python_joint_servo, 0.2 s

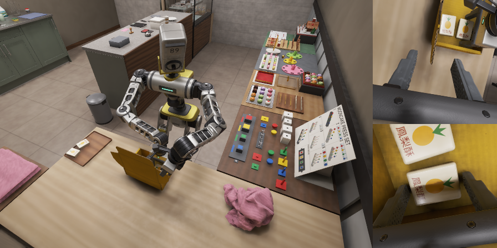R joints 76 -8 -88 68 64 -86 78, 467 108 871, 21 -1 -98, -4 -100 0, 78. L joints 89 30 -56 51 91 -107 -68, 575 217 1086, -1 -42 -91, -100 3 -1, 50. Torso joints 402. Base. Camera 957 467 1780, -67 -27 -69, -38 93 0
right.servo_j([1.328, -0.131, -1.531, 1.190, 1.116, -1.507, 1.366])
right.gripper.move(0.078)
left.servo_j([1.550, 0.523, -0.971, 0.889, 1.595, -1.863, -1.181])
left.gripper.move(0.050)
torso.move(0.402)
base.move(0.000, 0.000, 0.000)

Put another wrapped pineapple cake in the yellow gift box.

right.servo_j([1.333, -0.131, -1.526, 1.194, 1.119, -1.513, 1.367])
